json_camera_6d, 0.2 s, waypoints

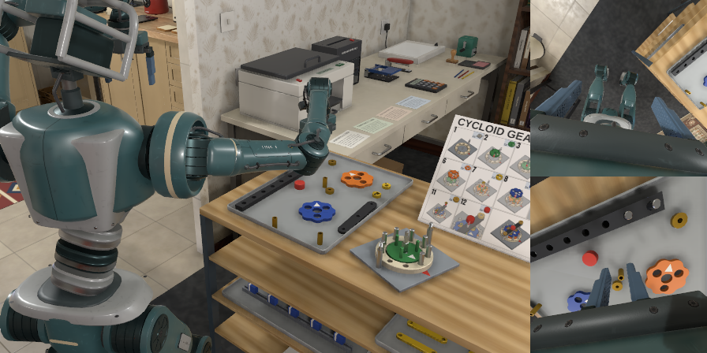R 155 -65 1564, 1 89 46, 75 -31 59, 26. L -353 -256 1350, 1 88 47, 98 8 -17, 110. Base. Camera 780, -1 -88 -47
{"right": {"position": [0.155, -0.065, 1.564], "rotation": [-0.663, -0.341, 0.667, 0.749, -0.308, 0.586], "gripper": 0.026}, "left": {"position": [-0.353, -0.256, 1.350], "rotation": [0.188, -0.467, 0.864, 0.982, 0.079, -0.171], "gripper": 0.110}, "base": [0.000, 0.000, 0.000]}

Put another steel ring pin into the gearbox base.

{"right": {"position": [0.140, -0.086, 1.608], "rotation": [-0.679, -0.331, 0.656, 0.734, -0.325, 0.596], "gripper": 0.026}, "left": {"position": [-0.353, -0.256, 1.349], "rotation": [0.188, -0.466, 0.864, 0.982, 0.078, -0.172], "gripper": 0.110}, "base": [0.000, 0.000, 0.000]}
